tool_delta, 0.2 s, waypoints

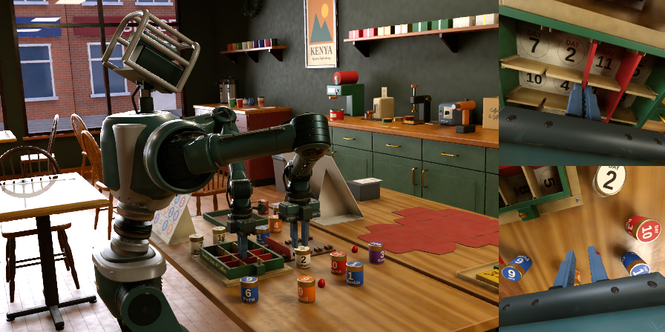R 122 505 1540, -1 100 1, 89 1 45, 22. L -46 583 1687, -1 100 0, 45 1 -89, 3. Base. Camera 621, -1 18 98, 100 4 0

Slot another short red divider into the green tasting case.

R500500500 L500500500500500500513 B500500500
